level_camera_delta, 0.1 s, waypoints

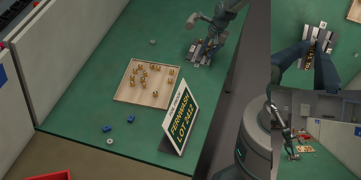R 284 1190 1444, -27 96 9, -89 -28 36, 18. Base. Camera 1225, -2 70 71, 100 3 0

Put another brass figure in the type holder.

R501499500500499500494 B501501500
